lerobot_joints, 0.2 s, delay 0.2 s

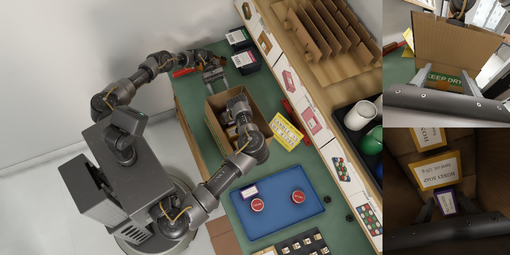R joints 96 -5 -115 72 -55 13 -87, 563 59 78, 4 20 -98, -98 19 0, 58. L joints 72 27 -132 36 83 70 -48, 592 184 137, -18 -96 -24, -98 18 0, 70. Torso joints 687. Base. Camera 60 -424 1535, 20 35 -91, 84 -55 -3
{"right_j1.pos": 95.6, "right_j2.pos": -5.5, "right_j3.pos": -115.1, "right_j4.pos": 71.8, "right_j5.pos": -54.8, "right_j6.pos": 13.1, "right_j7.pos": -87.3, "right_grip.pos": 53, "left_j1.pos": 72.0, "left_j2.pos": 26.6, "left_j3.pos": -132.4, "left_j4.pos": 35.7, "left_j5.pos": 83.2, "left_j6.pos": 70.0, "left_j7.pos": -48.1, "left_grip.pos": 64, "t1.pos": 687.5, "forward.pos": 0.0, "left.pos": 0.0, "turn_left.pos": 0.0}

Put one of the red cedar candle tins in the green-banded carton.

{"right_j1.pos": 103.8, "right_j2.pos": -4.0, "right_j3.pos": -110.7, "right_j4.pos": 75.2, "right_j5.pos": -59.8, "right_j6.pos": 18.4, "right_j7.pos": -85.1, "right_grip.pos": 53, "left_j1.pos": 72.1, "left_j2.pos": 26.6, "left_j3.pos": -132.7, "left_j4.pos": 35.7, "left_j5.pos": 83.5, "left_j6.pos": 69.8, "left_j7.pos": -47.9, "left_grip.pos": 64, "t1.pos": 687.5, "forward.pos": 0.0, "left.pos": 0.0, "turn_left.pos": 0.0}
